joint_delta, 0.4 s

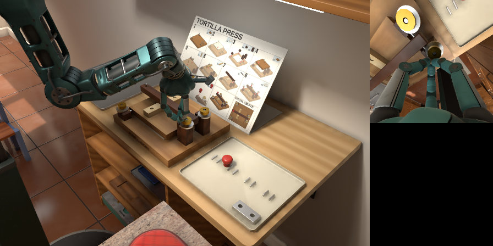R joints 45 5 112 34 -94 129, 388 -205 133, -1 0 -100, -96 -27 1, 3, tips 0 -11 154, 8 5 153, -7 4 153. Torso joints 838. Base. Camera -171 -780 723, 57 55 -61, 69 -72 -1

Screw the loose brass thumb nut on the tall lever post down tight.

R493504493500509502497t500502499i500500500m499501500 B500500500
